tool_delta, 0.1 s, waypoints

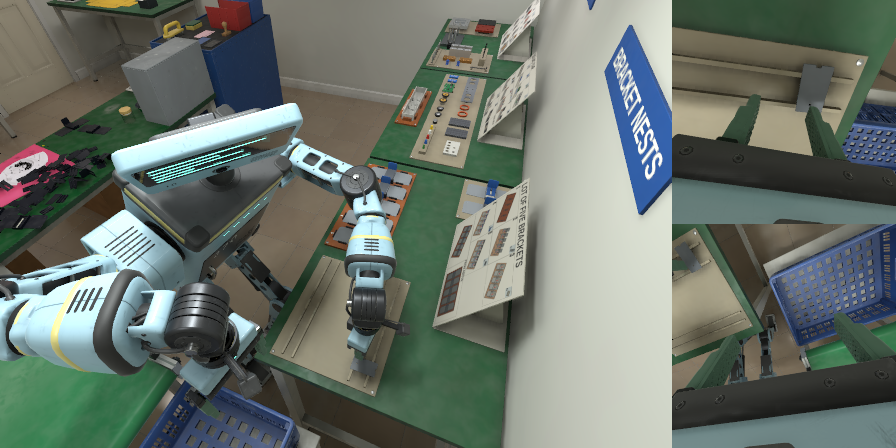R -187 613 216, 0 100 -1, -53 -1 -85, 110. L 48 871 386, -1 100 2, -47 1 -88, 53. Base. Camera 923, -2 73 68, 100 3 0

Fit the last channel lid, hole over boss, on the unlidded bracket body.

R500500500501499502500 L511519503499501492500 B500500500
